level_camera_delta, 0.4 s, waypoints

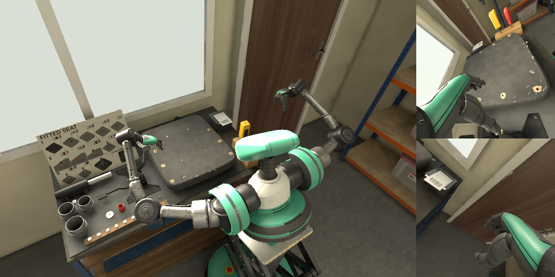R 435 899 1178, 13 99 5, -39 0 92, 62, tips 15 9 124, 21 85 126, 4 86 125, -12 86 122, -28 87 110. L -259 966 853, 1 100 0, -64 1 -77, 96, tips 15 10 124, 21 -104 125, 4 -104 125, -12 -105 122, -28 -103 103. Base. Camera 1914, 1 71 71, 100 -2 0

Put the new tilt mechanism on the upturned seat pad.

R500500500500500500501t500500500i500500500m500500500r500500500l499502499 L399596462500538501500t500500500i500500500m500500500r500500500l500500500 B500500500
